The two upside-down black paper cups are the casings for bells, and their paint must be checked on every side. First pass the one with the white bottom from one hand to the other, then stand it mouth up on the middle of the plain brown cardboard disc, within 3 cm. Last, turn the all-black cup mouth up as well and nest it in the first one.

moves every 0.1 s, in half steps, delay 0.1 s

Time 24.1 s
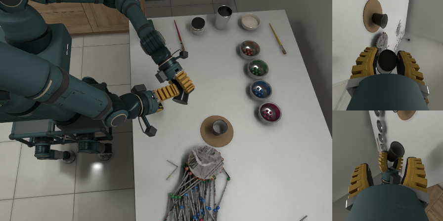C567 R502663331574552543447584491069e425564304 L518678347557546432541412474039e447670452

R529520517528512507500 L514484531481478523500e499484516
R535522520522510507500 L516482533483480521500
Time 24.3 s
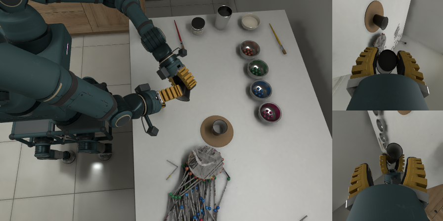C567 R505665333575549545444583503069e429567304 L519676350559547434550415484039e447668454

R527516517 L513486527489488513500
R516510509 L509490518496496506500
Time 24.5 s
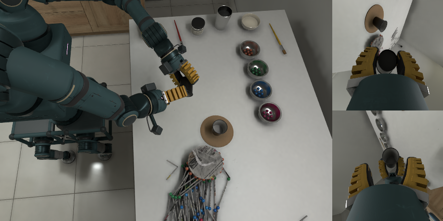C567 R509667335575548546443582508069e433569305 L521675353559547435555417491039e447668455

R506504504 L503494510
L502498504500500500500
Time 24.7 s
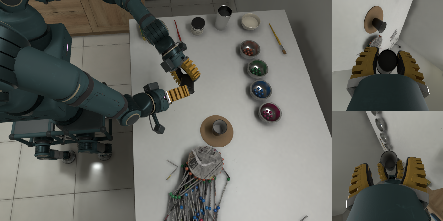C567 R509668335575548546443582508069e433570305 L521674355559547435556418491039e446667456

R500500500 L500500500
hold
hold
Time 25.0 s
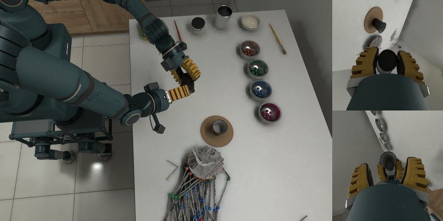C567 R509668335575548546443582507069e433570305 L521674355559547435556418491039e446668456

R500500500
R506504504
R516512509502502500500e519512515
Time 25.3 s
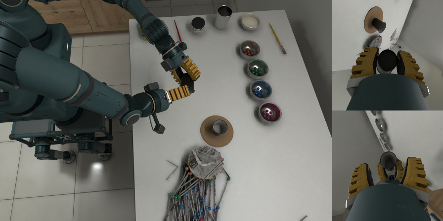C567 R509668335575548545443582507069e434570306 L521674355559547435556418491039e446668456

R527520515
R535524520
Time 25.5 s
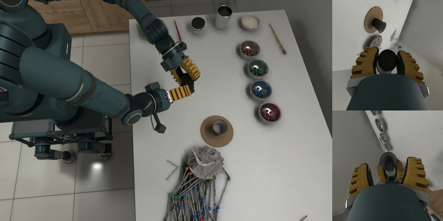C567 R513670337575548545443582509069e437572308 L521674355559547435556418491039e446668456

R533522518500500500497
R525518515
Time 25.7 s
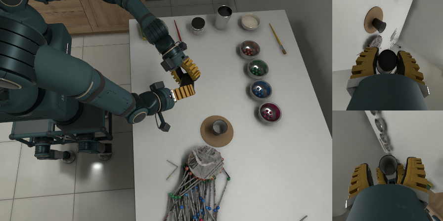C567 R516673339575548545443582509069e440575309 L521674355559547435556418491039e446668456

R517512513
R512506509
